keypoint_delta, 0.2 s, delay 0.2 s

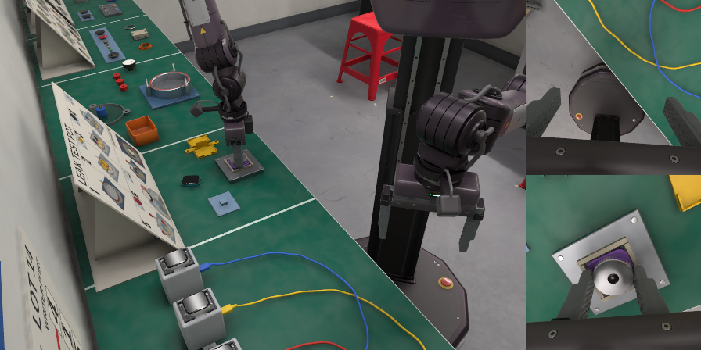R -100 680 921, 1 100 0, -7 0 100, 41. L 223 528 485, 0 100 0, -96 0 28, 110. Base. Camera 1517, -3 63 78, 100 5 0

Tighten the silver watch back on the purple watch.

R500501500498499489501500510 L500500500 B500500500
